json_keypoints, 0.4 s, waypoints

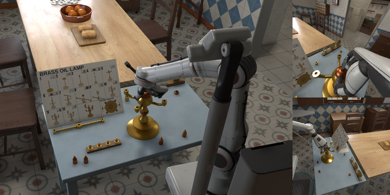R 556 183 977, 33 20 -92, 50 -86 0, 29, tips 23 32 156, 24 100 156, 9 64 89, -15 61 80, -32 59 73. Camera -686 578 1975, 75 -24 -62, -27 -96 5
{"arm": {"points": [515.6, 158.8, 1087.3, 543.3, 203.9, 976.8, 568.1, 161.4, 976.7], "thumb": [23.3, 31.7, 155.6], "index": [23.8, 100.1, 156.1], "middle": [9.0, 64.2, 88.9], "ring": [-14.8, 60.7, 79.6], "little": [-31.6, 59.3, 72.6]}}

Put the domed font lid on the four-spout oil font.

{"arm": {"points": [513.4, 157.4, 1086.3, 540.5, 203.3, 975.8, 566.2, 159.3, 975.5], "thumb": [23.1, 30.0, 158.6], "index": [24.0, 101.5, 157.1], "middle": [9.0, 64.2, 88.8], "ring": [-15.1, 61.0, 79.2], "little": [-31.0, 59.3, 72.7]}}
